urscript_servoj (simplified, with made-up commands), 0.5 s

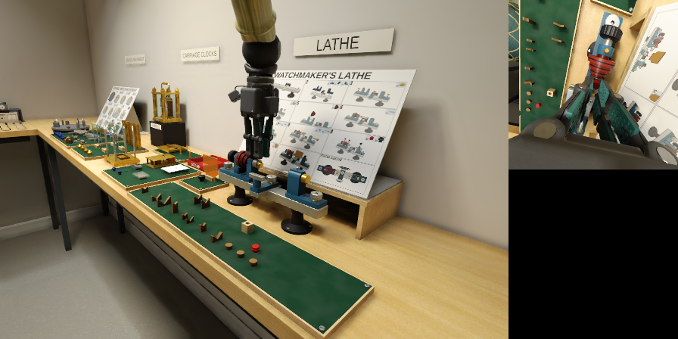R joints 131 2 20 85 -21 -50 120, 842 -64 146, 0 1 -100, 100 -8 0, 12. Torso joints 688. Base. Camera 312 -523 305, 72 63 -29, 67 -74 3
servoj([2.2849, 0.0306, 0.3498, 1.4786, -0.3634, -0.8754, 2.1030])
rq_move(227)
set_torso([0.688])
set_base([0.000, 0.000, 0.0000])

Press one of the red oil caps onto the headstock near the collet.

rq_move(197)
set_base([0.000, 0.000, 0.0002])
